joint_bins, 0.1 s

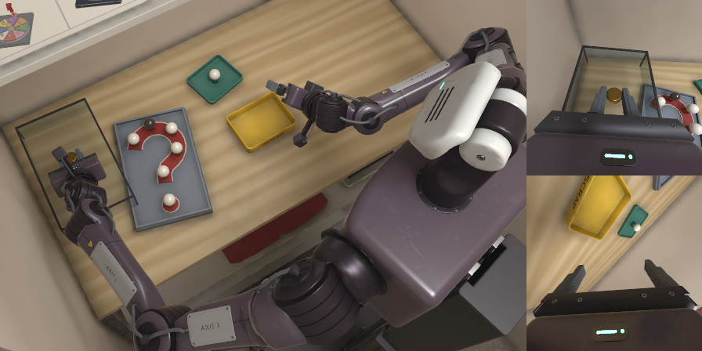R joints 33 53 -83 117 32 -73 111, 487 -191 186, 72 -20 -67, 64 58 51, 110. L joints 34 40 -38 65 -24 -11 -130, 718 305 175, 78 -22 -58, -27 -96 0, 27. Torso joints 902. Base. Camera 37 416 1406, 25 -30 -92, -70 -72 4

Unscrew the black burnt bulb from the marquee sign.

127 128 129 128 127 128 128 255 131 123 124 127 128 126 127 0 128 131 131 132
